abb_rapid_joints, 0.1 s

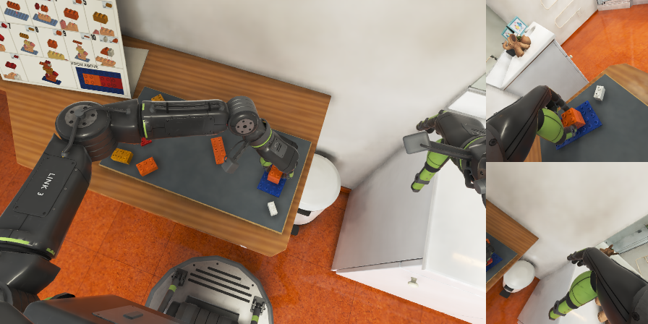R joints 73 58 -38 109 -113 101 -144, 488 -314 1063, 0 0 -100, 100 0 0, 96, tips 15 -12 123, 21 106 124, 4 106 125, -13 107 122, -28 104 102. L joints 79 13 -93 76 104 -51 -42, 472 -82 807, 1 0 -100, 10 100 0, 16, tips 15 -25 124, 15 -66 125, 6 -45 62, -10 -43 56, -22 -42 51. Torso joints 354. Base. Camera 193 -85 1563, 34 12 -93, 32 -95 0
T_ROB_R: MoveAbsJ [73.3,58.4,-37.7,109.0,-112.9,100.6,-143.8], vmax, fine, tool0;
T_ROB_R: g_MoveTo 96.0;
T_ROB_R: Set_thumb [15.0,-11.9,123.1];
T_ROB_R: Set_index [21.1,105.6,124.2];
T_ROB_R: Set_middle [3.9,106.2,125.3];
T_ROB_R: Set_ring [-12.5,106.7,121.6];
T_ROB_R: Set_little [-28.2,104.3,102.2];
T_ROB_L: MoveAbsJ [78.7,13.2,-93.4,75.8,104.1,-51.2,-42.1], vmax, fine, tool0;
T_ROB_L: g_MoveTo 15.8;
T_ROB_L: Set_thumb [14.9,-24.9,124.1];
T_ROB_L: Set_index [15.4,-65.9,125.3];
T_ROB_L: Set_middle [6.4,-45.4,62.5];
T_ROB_L: Set_ring [-10.0,-43.2,55.8];
T_ROB_L: Set_little [-22.0,-42.2,50.5];
Set_torso [353.9];
Set_base [0.0,0.0,0.0];

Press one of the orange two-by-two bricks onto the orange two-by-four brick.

T_ROB_R: MoveAbsJ [73.3,58.4,-37.7,108.9,-113.0,100.6,-143.9], vmax, fine, tool0;
T_ROB_L: MoveAbsJ [78.1,13.1,-93.5,75.3,103.9,-51.0,-42.7], vmax, fine, tool0;
T_ROB_L: g_MoveTo 0.7;
T_ROB_L: Set_thumb [16.9,-45.4,118.1];
T_ROB_L: Set_index [18.4,-46.4,119.3];
T_ROB_L: Set_middle [6.4,-45.5,62.4];
T_ROB_L: Set_ring [-10.1,-43.4,55.7];
T_ROB_L: Set_little [-21.6,-42.2,50.5];
Set_base [-0.1,0.2,0.0];
